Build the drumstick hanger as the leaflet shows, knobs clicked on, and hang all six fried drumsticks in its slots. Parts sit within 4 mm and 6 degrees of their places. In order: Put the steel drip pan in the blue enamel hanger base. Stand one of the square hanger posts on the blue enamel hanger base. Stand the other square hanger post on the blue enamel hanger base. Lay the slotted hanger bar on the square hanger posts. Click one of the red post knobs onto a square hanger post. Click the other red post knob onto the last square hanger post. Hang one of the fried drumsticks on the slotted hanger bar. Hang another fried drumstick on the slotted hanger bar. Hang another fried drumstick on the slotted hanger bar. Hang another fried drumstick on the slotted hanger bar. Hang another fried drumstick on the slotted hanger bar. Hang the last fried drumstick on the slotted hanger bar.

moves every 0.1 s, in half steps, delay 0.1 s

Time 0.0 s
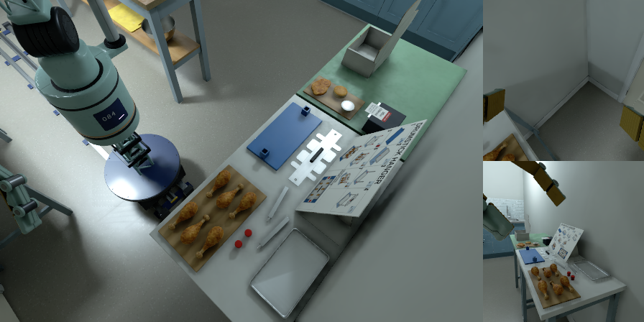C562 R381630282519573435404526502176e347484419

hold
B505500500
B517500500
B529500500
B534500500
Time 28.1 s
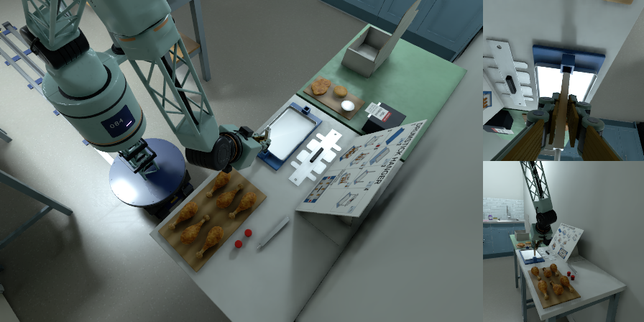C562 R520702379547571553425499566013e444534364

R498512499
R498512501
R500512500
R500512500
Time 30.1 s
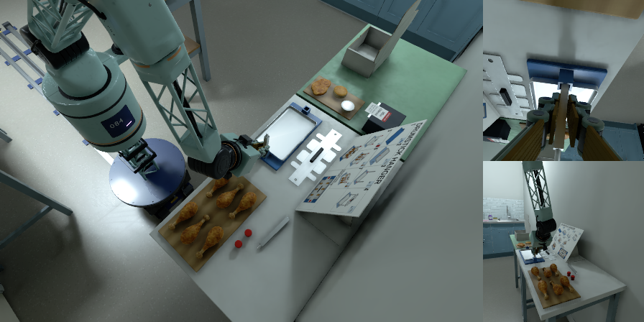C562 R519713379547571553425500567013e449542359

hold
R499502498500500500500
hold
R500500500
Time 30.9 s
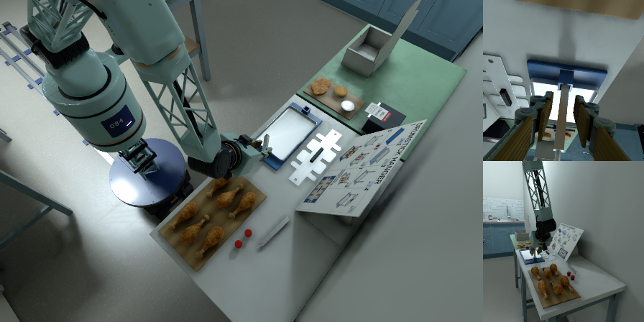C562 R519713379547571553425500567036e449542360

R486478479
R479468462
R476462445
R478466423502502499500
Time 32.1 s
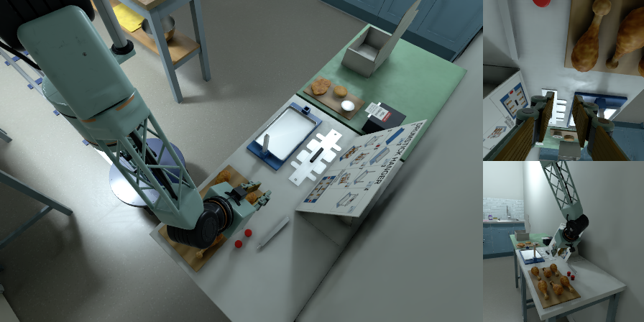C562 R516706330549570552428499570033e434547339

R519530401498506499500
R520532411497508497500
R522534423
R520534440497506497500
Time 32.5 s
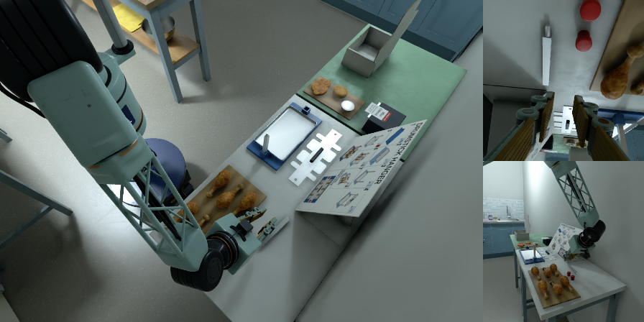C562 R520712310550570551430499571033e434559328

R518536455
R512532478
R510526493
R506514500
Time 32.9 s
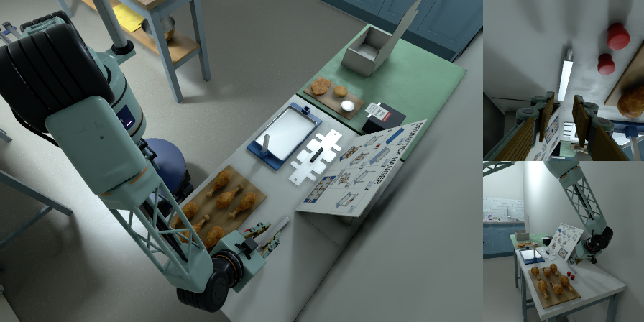C562 R523719302551570550431499572033e435569322

hold
hold
hold
R504514505
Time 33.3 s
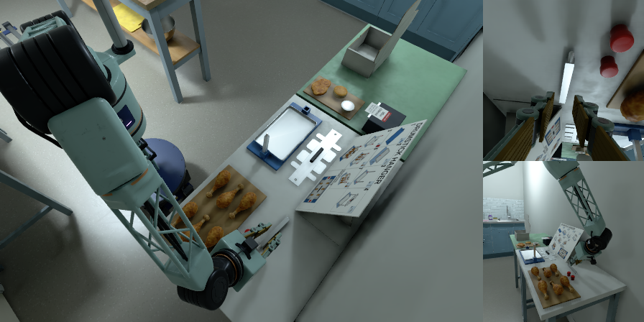C562 R524720302552570549431500573033e436570322

R507528509
R509540510
R511540509
R509532510
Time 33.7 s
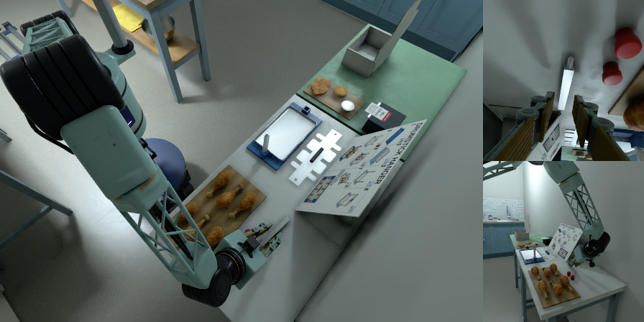C562 R525726303552570549431500573033e438573321

R509524508
R503510503500502500500
hold
hold
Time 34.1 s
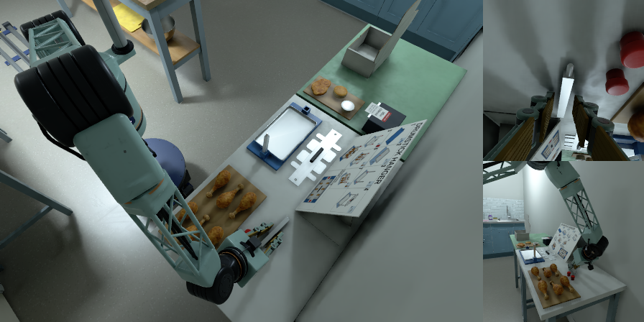C562 R527730305552570549432500573033e440577321

R500500500500500500467
hold
hold
hold
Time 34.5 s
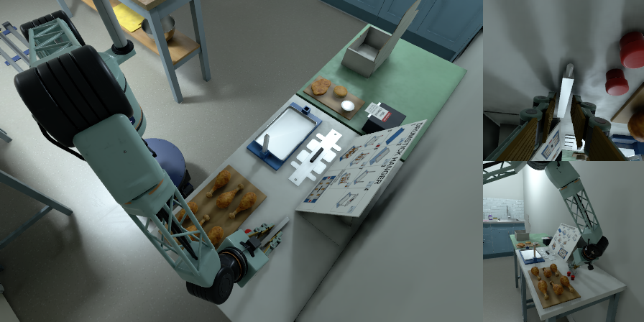C562 R527730305552570549432500573020e440577321

hold
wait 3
R501484502
R502466508
R507446523501502502500
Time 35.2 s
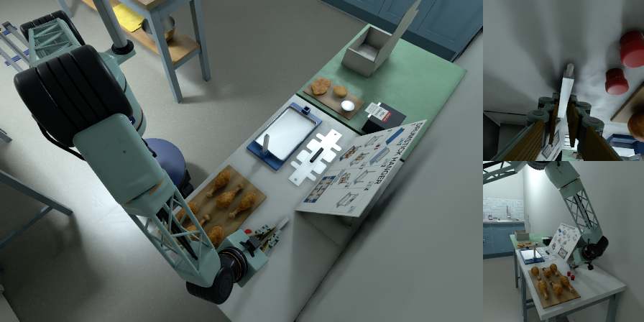C562 R527729305553570549432500573013e440576321

R513438538506506505500
R516444547512514511500
R518458549520520517500
R518470549522522519500
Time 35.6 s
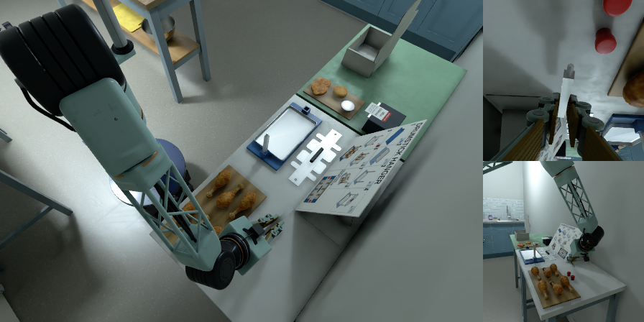C562 R529717312553570548437495577013e439565328

R518476547522524519500
R516480547522526519500
R516482547522526519500
R516484549522524519500
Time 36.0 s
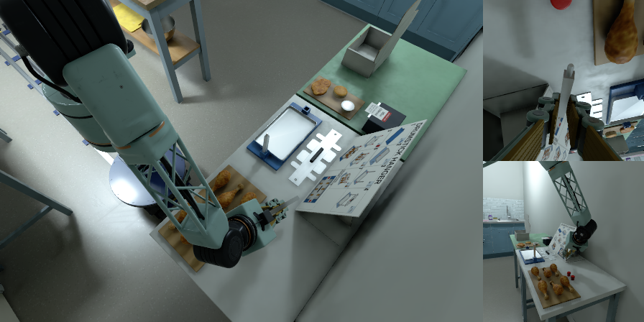C562 R532712322552571548455474586013e442558335

R516484549522524519500
R516488549522524519500
R516490549520524519500
R516490549520526519500
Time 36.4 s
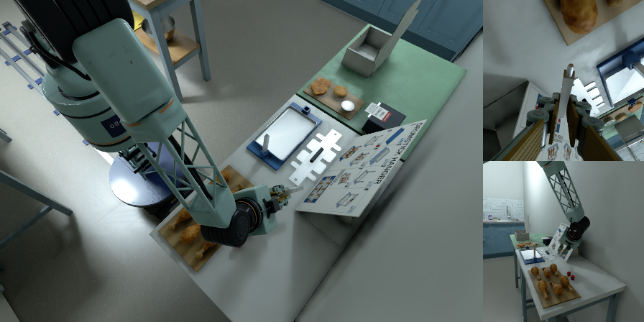C562 R536709335551570550480454586013e445553343

R517490551520526519500
R516492549520524517500
R516492549521524517500
R519492551522526519500
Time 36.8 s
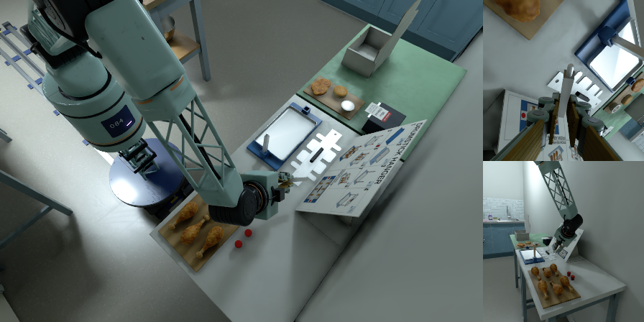C562 R539707344550571549501442582013e448550348

R517492551520526519500
R517492551520524519500
R516492549520526519500
R516494549520526519500
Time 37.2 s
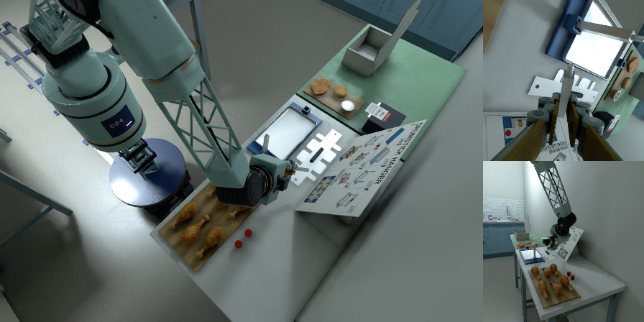C562 R542705355550571550525433570013e451547355

R517494551520524519500
R516492549520524519500
R516492549520526519500
R517490551520526517500
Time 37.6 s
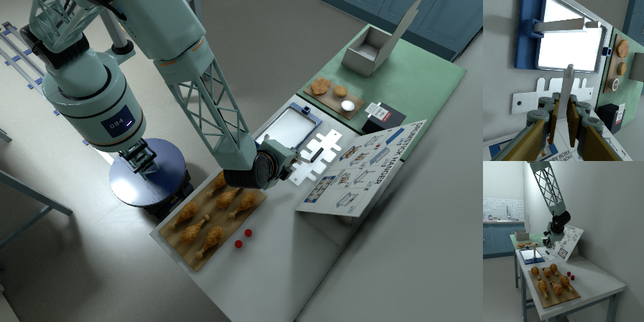C562 R546704366549571551548430552013e454545362

R517492551520526517500
R516492549520526519500
R517492551520524519500
R517492551520526519500
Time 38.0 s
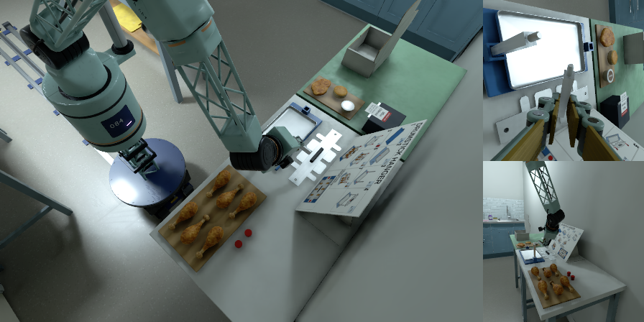C562 R549702377549571550567432530013e456542369

R517492551520526519500
R516492549520526519500
R518492549520526519500
R516492549520524519500
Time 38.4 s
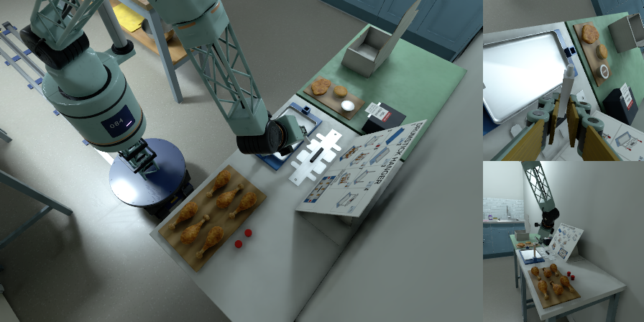C562 R553701388548571551580441506013e459540376

R517492551520524517500
R517494551518526518500
R517494551518526520500
R516494549520526519500
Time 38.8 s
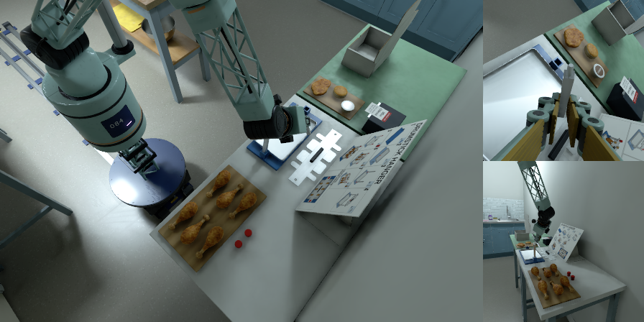C562 R556699399548571551587454483013e461538383

R516494549520526519500
R517494551520526519500
R517494551518526520500
R518496549518526520500
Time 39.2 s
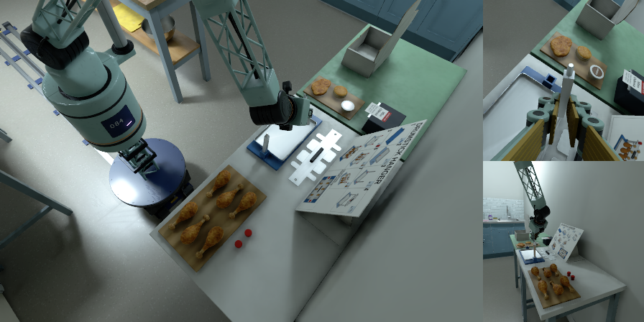C562 R560698410547571552587472460013e464537391

R518498549518526518500
R516500549517524516500
R515502552517522514500
R517508551512518511500
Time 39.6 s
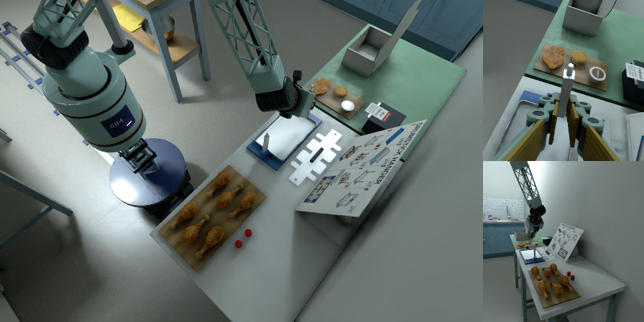C562 R563698421546572552580491441013e466537398

R516514547509510508500
R512518534
R507518517502502499500
R502512508
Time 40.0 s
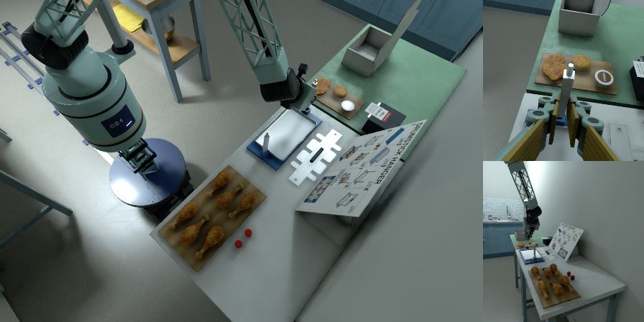C562 R566701431546572552575500434013e470538404

hold
hold
hold
hold
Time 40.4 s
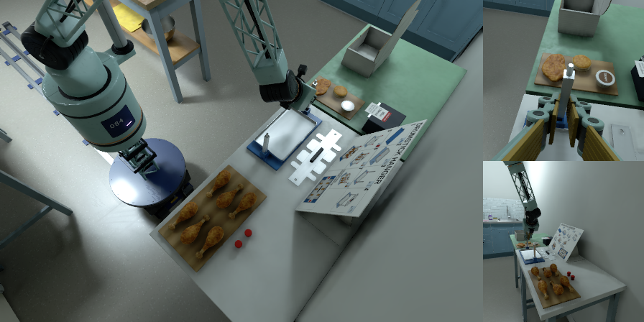C562 R566702431547571552575500433013e471540404

R500504500501500502500
R499508498
R499512498500502500500
R498510499
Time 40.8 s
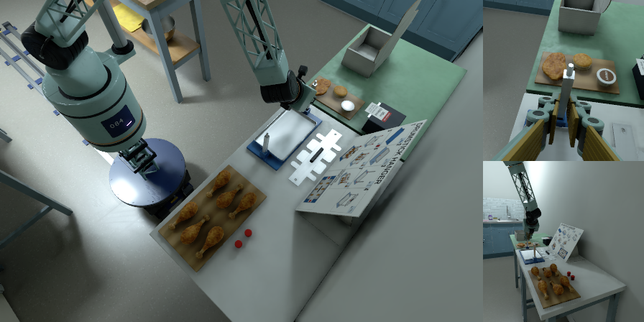C562 R566704431546572552575501433013e471540404

R498510501
R500510500
R500512500
R500512500
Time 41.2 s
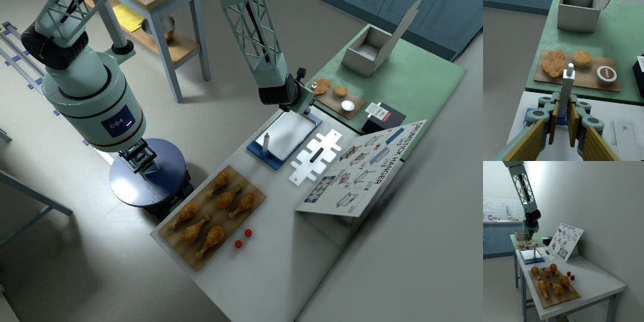C562 R566706431547571552574500433013e472542404

R500512500
R500512500
R500510500
R500510500
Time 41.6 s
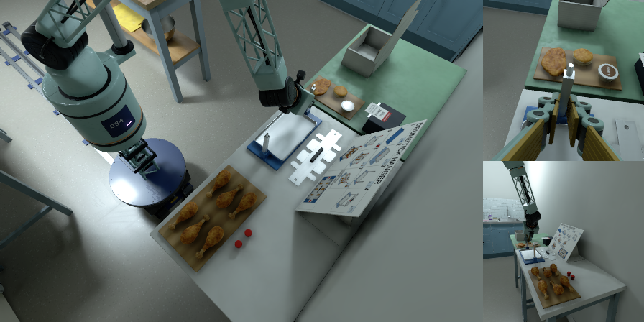C562 R566709431547571552574500433013e474544403

R498512501
R500512500
R500510500
R500510500
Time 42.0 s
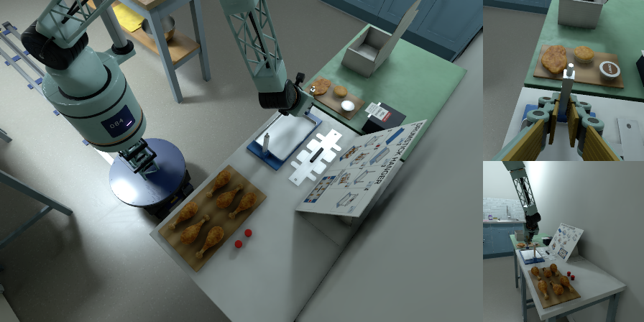C562 R566711431547571552574500433013e475545403

R500512500
R500510500
R500506500
hold
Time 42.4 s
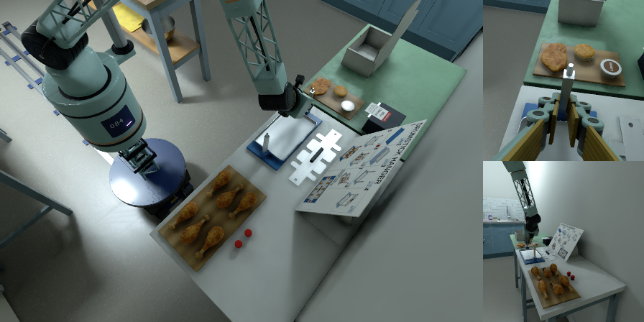C562 R566713431547571552574500433013e476547402

hold
R500502500498500501523
hold
hold
hold
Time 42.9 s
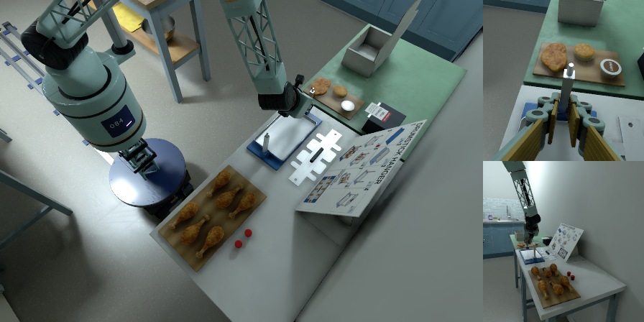C562 R566713431547572552574500433028e476547403

hold
hold
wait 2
R493490491
R484478480500500500497
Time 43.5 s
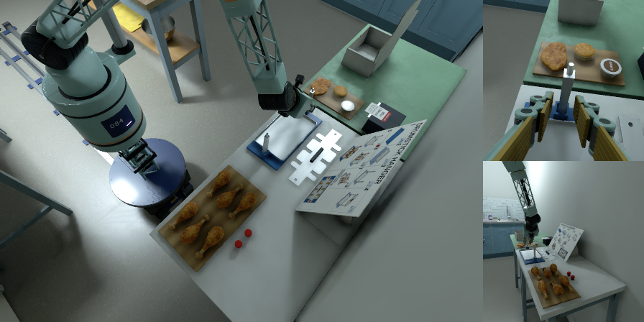C562 R566713431547572551574500433036e476546402

R474464462
R474458445
R480462423502498499500
R489472405
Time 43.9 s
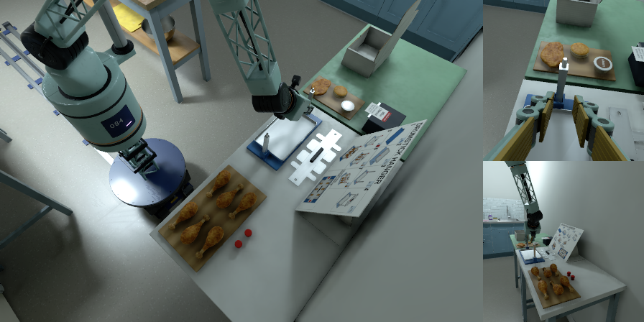C562 R561706422548572551574499432033e470541398

R503490395
R513506394504500499500
R524522397
R529532400
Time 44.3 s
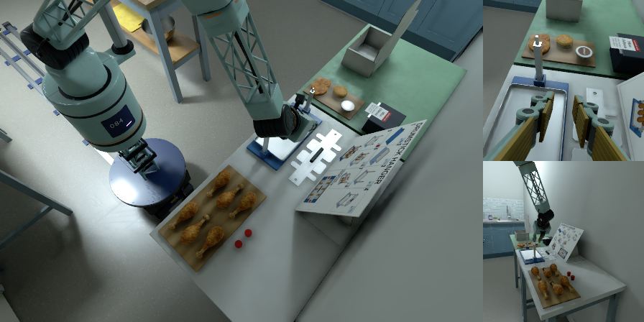C562 R563704400547570553574500433033e466543385

R531536414501500498500
R528538425
R526540445
R521540465
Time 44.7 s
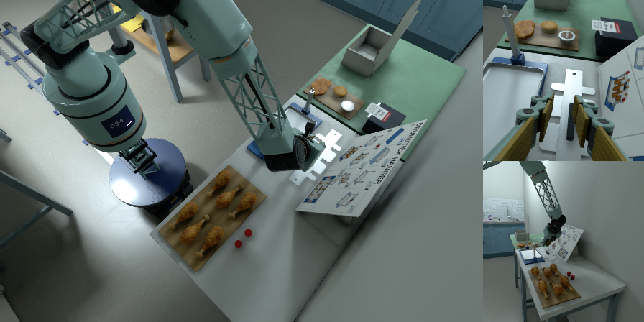C562 R569712382547570555575501434033e470556372

R516536485
R512526497
R507512502
hold
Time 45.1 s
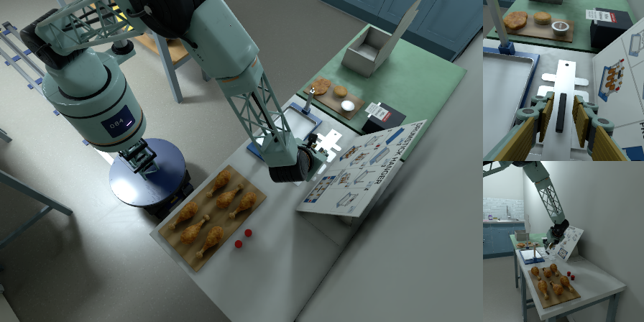C562 R572719379547569554575501434033e473564368

hold
hold
R501514504
R504526507
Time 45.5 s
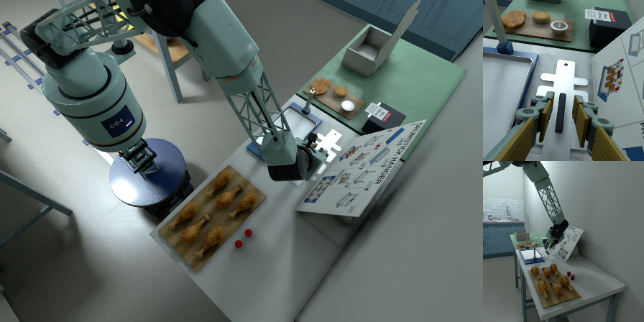C562 R573719379548569554574500433033e473564368

R509538510
R510538512
R509532510
R506522507
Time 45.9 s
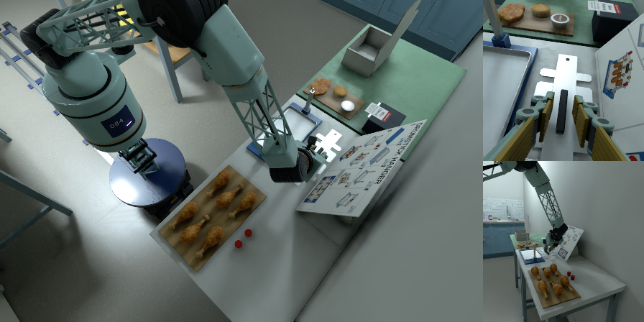C562 R574727381548569554575500433033e476569368

R503510503
hold
hold
R500500500500500500467
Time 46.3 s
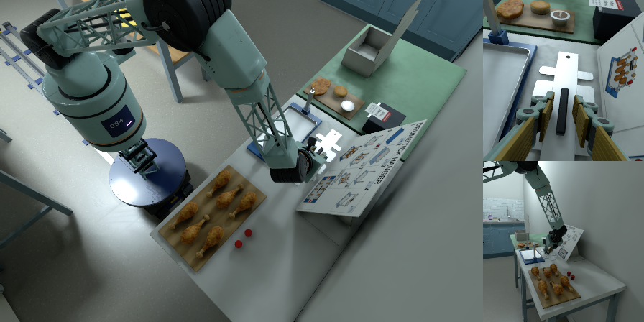C562 R575729382548569554574500433033e478571368

hold
hold
hold
hold
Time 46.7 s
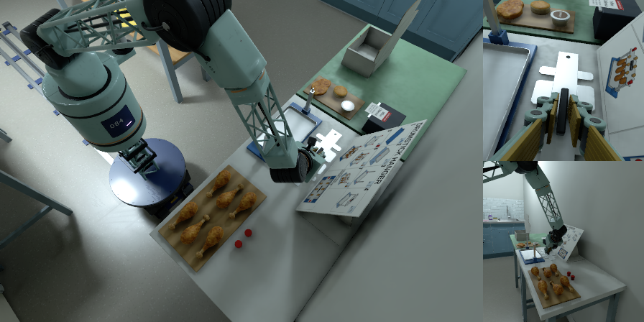C562 R575729382548569554574500433014e478571368

hold
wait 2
R500484500
R500466500
R498442501
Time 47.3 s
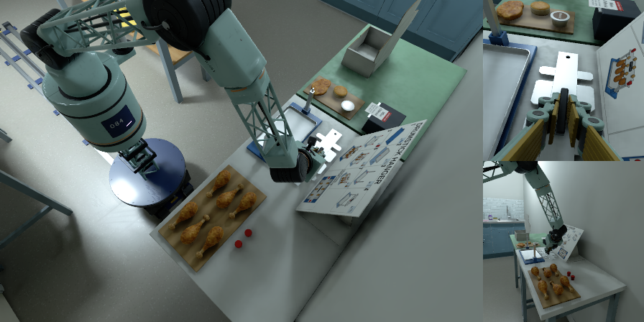C562 R575727382548569554574500433014e478571368

R497422503
R491406507
R484398511
R476398519
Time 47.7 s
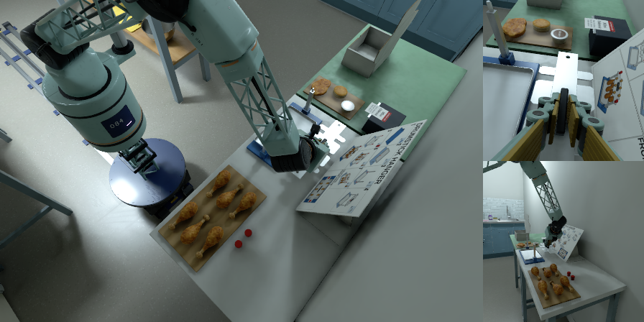C562 R573708383548570553574500433014e470555374

R469404530
R458416541
R444426552
R436440560
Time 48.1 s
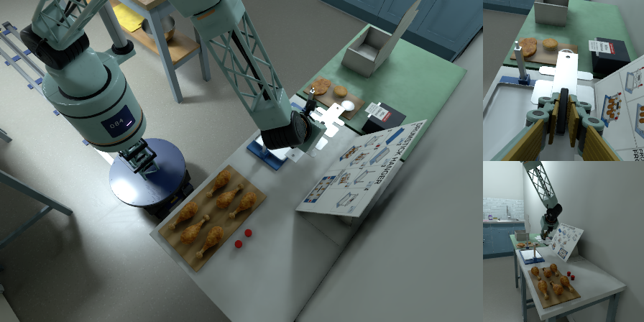C562 R564690392549570552573499432014e459537382

R433450563
R436460560
R443468554
R454486542
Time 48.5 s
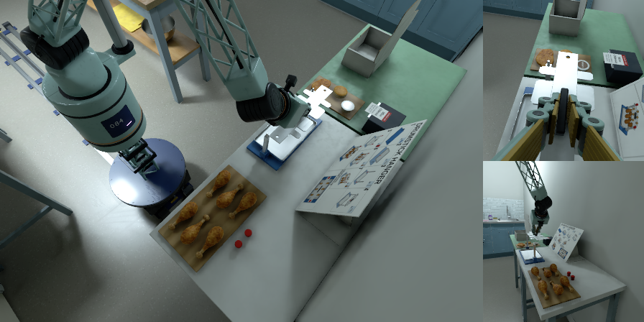C562 R552682402549570552573499432014e452527388

R467504530
R480518518
R491518507
R498512501
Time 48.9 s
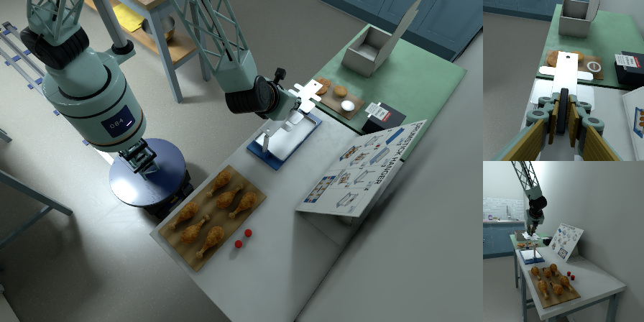C562 R546683408548569553574500433014e449524391

R500502500500500500500
R498498501
hold
hold
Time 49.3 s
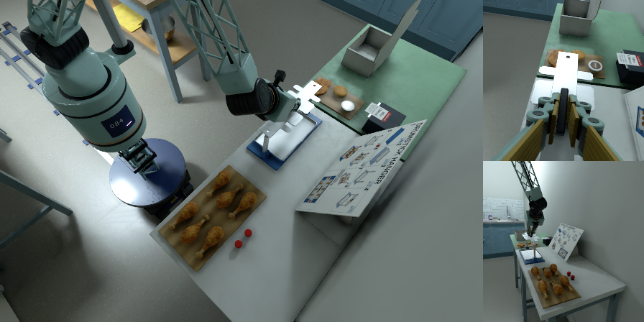C562 R546685408548569553574500433014e450525390

R498502499
R498506499
R500508500
R498508501
